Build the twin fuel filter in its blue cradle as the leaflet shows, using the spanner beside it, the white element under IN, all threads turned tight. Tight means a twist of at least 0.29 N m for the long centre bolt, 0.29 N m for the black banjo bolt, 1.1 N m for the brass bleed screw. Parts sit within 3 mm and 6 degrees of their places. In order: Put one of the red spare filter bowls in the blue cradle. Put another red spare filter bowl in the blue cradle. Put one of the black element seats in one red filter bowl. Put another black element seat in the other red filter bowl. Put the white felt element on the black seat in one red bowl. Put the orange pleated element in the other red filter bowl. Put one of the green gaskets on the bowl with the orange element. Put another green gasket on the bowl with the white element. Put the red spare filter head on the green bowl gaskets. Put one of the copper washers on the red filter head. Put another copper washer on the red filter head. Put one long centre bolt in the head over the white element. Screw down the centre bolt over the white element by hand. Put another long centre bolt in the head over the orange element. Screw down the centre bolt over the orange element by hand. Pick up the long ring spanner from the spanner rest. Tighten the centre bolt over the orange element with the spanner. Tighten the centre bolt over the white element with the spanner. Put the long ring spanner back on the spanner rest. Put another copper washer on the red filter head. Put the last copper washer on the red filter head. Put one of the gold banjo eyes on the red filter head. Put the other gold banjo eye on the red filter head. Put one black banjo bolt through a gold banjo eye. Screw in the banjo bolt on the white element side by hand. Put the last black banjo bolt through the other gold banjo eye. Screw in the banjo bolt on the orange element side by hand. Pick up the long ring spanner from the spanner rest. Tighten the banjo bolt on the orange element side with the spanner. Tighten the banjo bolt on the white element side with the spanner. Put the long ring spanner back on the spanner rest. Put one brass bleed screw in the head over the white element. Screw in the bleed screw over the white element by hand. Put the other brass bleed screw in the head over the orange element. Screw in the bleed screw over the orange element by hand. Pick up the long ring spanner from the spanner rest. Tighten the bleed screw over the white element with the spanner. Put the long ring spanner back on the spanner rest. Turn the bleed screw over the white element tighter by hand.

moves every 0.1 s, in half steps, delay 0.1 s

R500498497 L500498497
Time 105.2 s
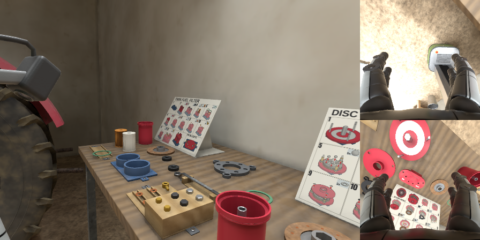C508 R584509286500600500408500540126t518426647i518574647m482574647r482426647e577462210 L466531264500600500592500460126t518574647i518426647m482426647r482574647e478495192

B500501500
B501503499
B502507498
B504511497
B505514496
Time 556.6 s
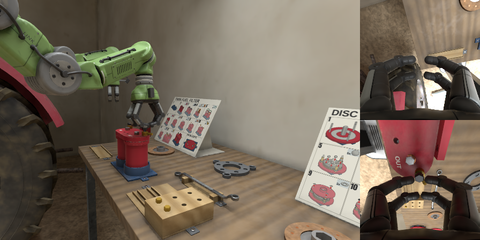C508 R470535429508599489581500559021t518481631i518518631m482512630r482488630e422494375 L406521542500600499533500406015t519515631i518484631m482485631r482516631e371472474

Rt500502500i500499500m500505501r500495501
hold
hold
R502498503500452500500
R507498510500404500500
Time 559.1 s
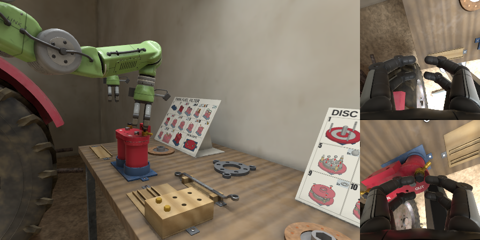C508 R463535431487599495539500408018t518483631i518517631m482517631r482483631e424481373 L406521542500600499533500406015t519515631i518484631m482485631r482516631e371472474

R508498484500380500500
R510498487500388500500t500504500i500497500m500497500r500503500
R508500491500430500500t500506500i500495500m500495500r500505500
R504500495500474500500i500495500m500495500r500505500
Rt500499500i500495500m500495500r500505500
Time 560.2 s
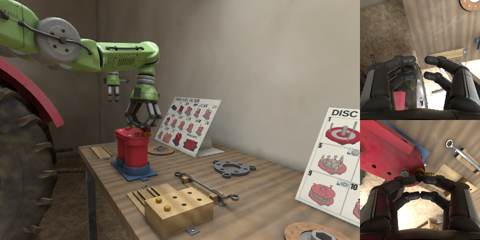C508 R465535429494599487592500460011t518486630i518513631m482506629r482494629e423476374 L406521542500600499533500406015t519515631i518484631m482485631r482516631e371472474

Rt500504498i500493497
Rt500505498i500492497m500495498r500505498
Ri500491496
Rt500506497i500490495m500494497r500506497
Ri500489494m500493496r500507496
R499500498500508500500
R494500502500548500500t500507496i500487493m500492495r500508495
R489500506500592500500
R489500508500616500500
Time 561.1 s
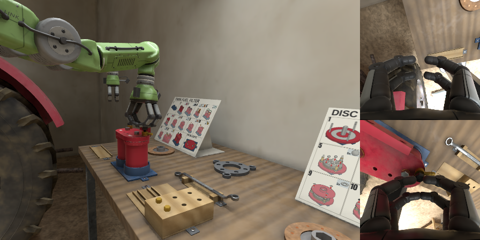C508 R464535429492599489580500440011t518486630i518513631m482506629r482494629e423478374 L406521542500600500533500406015t519515631i518484631m482485631r482516631e371472474

R491500512500620500500
R495500514500620500500
R498500514500620500500
R501500514500620500500
R505500514500618500500
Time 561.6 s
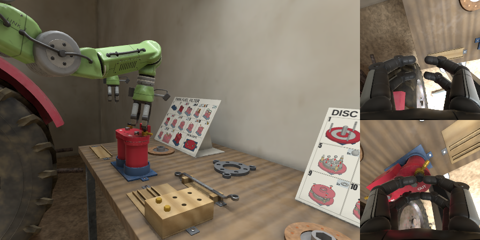C508 R462535433486599502484500401011t518486631i518513631m482506629r482494629e423486372 L405521542500600500533500406015t519515631i518484631m482485631r482516631e371472474

R508500511500618500500
R510500510500620500500
R513500508500620500500
R515500504500620500500
R516500501500620500500
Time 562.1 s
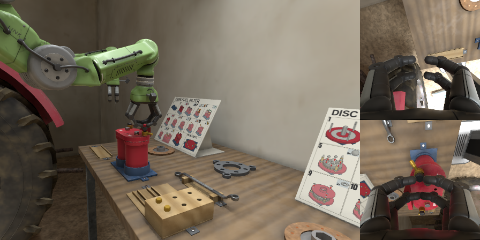C508 R465535437496599513405500468011t518486631i518513631m482506629r482494629e421492370 L406521542500600500533500406015t519515631i518484631m482485631r482516631e371472475

R516500498500620500500
R515500494502620499500
R516500491502620499500
R513500488500620500500
R511500484500620500500
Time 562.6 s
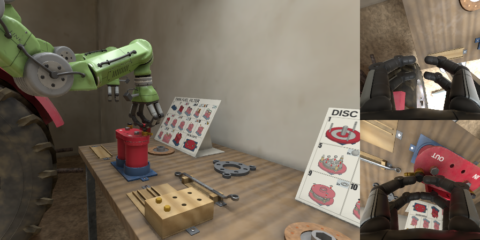C508 R470535436510599510428500569011t518486631i518513631m482506629r482494629e420495370 L406521542500600500533500406015t519515631i518484631m482485631r482516631e371472474

R507500482500620500500
R504500482500620500500
R500500480500620500500
R496500481500620500500
R492500483500620500500
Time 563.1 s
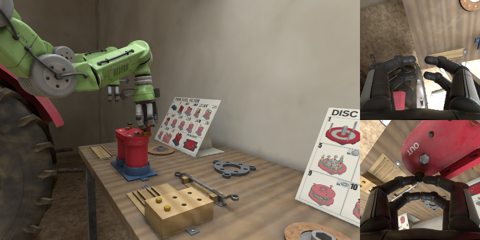C508 R471535432513599496529500596011t518486631i518513631m482506629r482494629e421495373 L406521542500600500533500406015t519515631i518484631m482485631r482516631e371472474

R491500484500612500500t500506497i500491495m500494496r500506496
R493500490500572500500t500502499i500497499m500498499r500502499
R496500495500528500500t500499500i500501500m500501500r500499500
Rt500499500i500502500
Rt500498500i500503500m500502500r500498500
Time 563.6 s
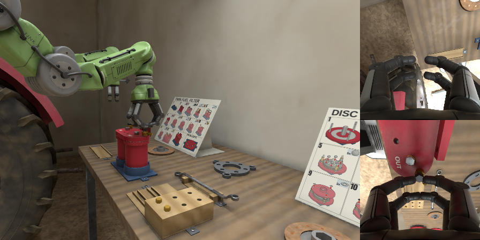C508 R470535429508599489581500558011t518486631i518513631m482507630r482493630e422495375 L406521542500600500533500406015t519515631i518484631m482485631r482516631e371472474

Rt500497500i500503500m500502500r500498500
Rt500495500i500504500m500506500r500494500
R499498496t500498500i500502500m500508501r500492501
Rt500501500
Rt500502500m500505501r500495501
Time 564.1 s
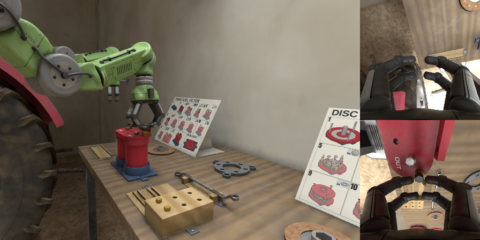C508 R470535429508599489581500559020t518481631i518517631m482513630r482487630e422495375 L406521542500600499533500406015t519515631i518484631m482485631r482516631e371472474

hold
hold
hold
R504498502500452500500
R508498507500402500500
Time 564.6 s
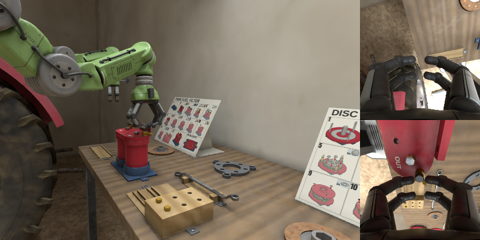C508 R470535430511599491565500576018t518483631i518517631m482517631r482483631e422495375 L406521542500600499533500406015t519515631i518484631m482485631r482516631e371472474

R507498512500382500500
R504500512500382500500
R501498514502380499500
R497498512503380500500
R494498512501380502500
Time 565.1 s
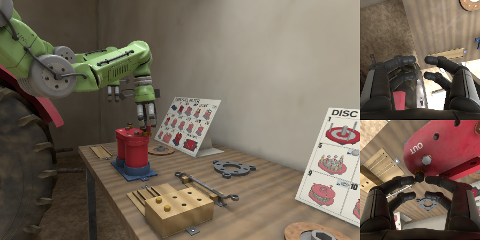C508 R471535434514599504473500596018t518483631i518517631m482517631r482483631e420496371 L406521542500600499533500406015t519515631i518484631m482485631r482516631e371472474

R491500512500380500500
R488498511500380500500
R485500506500382500500
R484500502500382500500
R483498498502380499500
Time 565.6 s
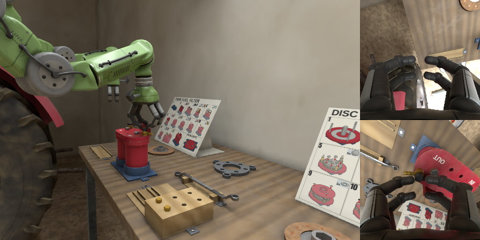C508 R468535437503599513402500521018t518483631i518517631m482517631r482483631e420494370 L406521542500600499533500406015t519515631i518484631m482485631r482516631e371472474

R484498495501380502500
R484498492501380502500
R486498491500380500500
R486500485500380500500
R490498483500380500500
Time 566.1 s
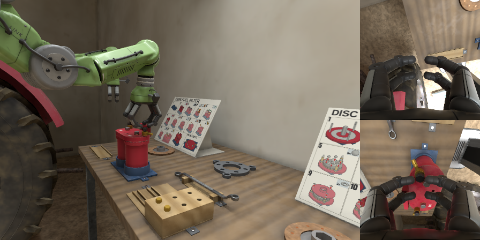C508 R463535436489599508436500423018t518483631i518517631m482517631r482483631e423489371 L406521542500600499533500406015t519515631i518484631m482485631r482516631e371472474

R493498480500380500500
R496498481500380500500
R498498481501380502500
R504498482501380502500
R507500482500380500500
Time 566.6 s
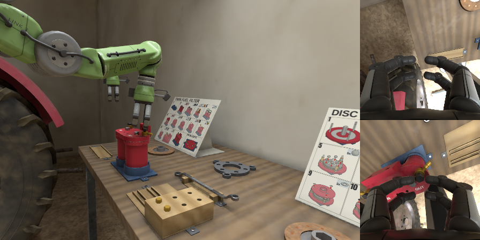C508 R463535431487599494539500408018t518483631i518517631m482517631r482483631e424482374 L406521542500600499533500406015t519515631i518484631m482485631r482516631e371472474

R511498484502380499500
R510498487502388499500t500504500i500497500m500497500r500503500
R506498491500428500500t500506500i500494500m500495500r500505500e497476502 Le501502502
Rm500495500r500505500
R500498497500496500500t500499500i500494500m500495500r500505500
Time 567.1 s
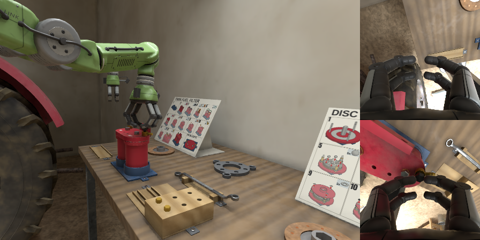C508 R465535429494599487592500460011t518487631i518514631m482513631r482487631e423476374 L406521542500600500533500406015t519515631i518484631m482485631r482516631e371472475

Ri500499499m500495500r500505500
Rm500495500r500505500
Rm500495500r500505500
Rt500501500i500499500m500497500r500503500
Rt500503499i500495498m500497498r500503498
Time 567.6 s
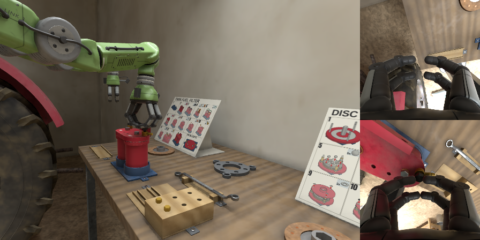C508 R465535429494599487592500460012t518486631i518513631m482507631r482493631e423476374 L406521542500600499533500406015t519515631i518484631m482485631r482516631e371472475

Rt500504498i500494497m500496497r500504497
Rt500505498i500492497m500495497r500505497
Ri500491496m500495497r500505497
Rt500506498i500490496m500494497r500506497
Rt500506497i500490495m500493496r500507496
Rt500507496i500489494
R498502497500508500500i500488493m500492495r500508495
R493502500500548500500
R489500506500592500500
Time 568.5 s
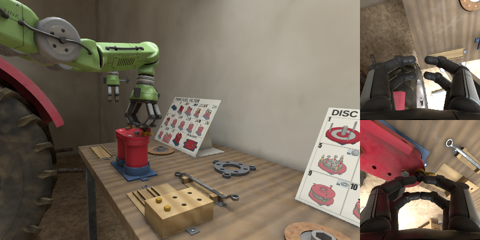C508 R465535429493599488585500448011t518487631i518513631m482506630r482494630e423477374 L406521542500600500533500406015t519515631i518484631m482485631r482516631e371472475

R489500508500616500500
R491500512500622500500
R494500512500620500500t500508496i500487493m500491495r500509495
R498502514500620500500
R501502514500620500500
